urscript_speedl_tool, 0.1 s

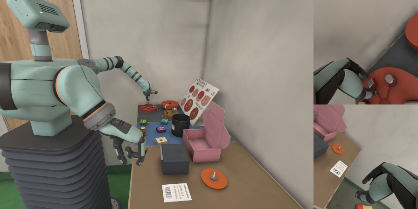R -58 245 270, 0 100 0, 99 0 -11, 11, tips 12 23 104, 13 56 105, 5 37 62. L -76 461 1236, 0 100 1, 10 1 -99, 17, tips 13 -19 105, 13 -60 105, 5 -37 60. Base. Camera 509, 0 36 93, 100 0 0

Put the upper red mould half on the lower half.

speedl(in_tool([0.000, 0.000, 0.000, 0.00, 0.00, 0.00]), a=5) # right
rq_move(219) # right
set_thumb([0.000, 0.000, 0.000]) # right
set_index([0.000, 0.000, 0.000]) # right
set_middle([0.000, 0.000, 0.000]) # right
speedl(in_tool([0.061, 0.030, -0.099, 0.00, 0.00, 0.13]), a=5) # left
rq_move(129) # left
set_thumb([0.003, 0.059, 0.001]) # left
set_index([0.004, -0.056, 0.001]) # left
set_middle([-0.003, 0.002, 0.009]) # left
set_base([0.000, 0.000, 0.00])
